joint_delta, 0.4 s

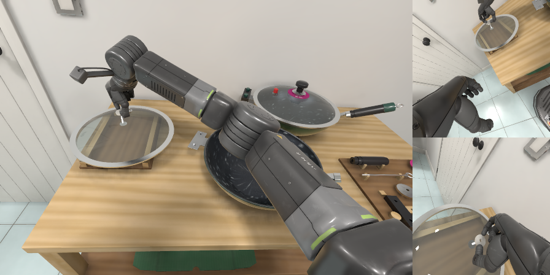R joints 92 16 -63 58 53 -76 29, 710 -100 106, 0 0 -100, 99 14 0, 13, tips 17 27 107, 17 65 108, 6 45 64, -10 42 58, -22 41 53. L joints 96 55 -52 114 90 -107 36, 422 240 202, -25 9 -96, -91 33 26, 67, tips 15 -6 124, 21 -88 126, 4 -87 125, -12 -88 122, -27 -87 110. Torso joints 206. Base. Head -30 33. Camera 138 -43 461, 65 -42 -64, -50 -87 7

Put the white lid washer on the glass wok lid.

R486504498510493508506487t500502499i501495498m500500500r500500500l500500500 L500500500500500500500499t500499500i500499500m500500500l499497498
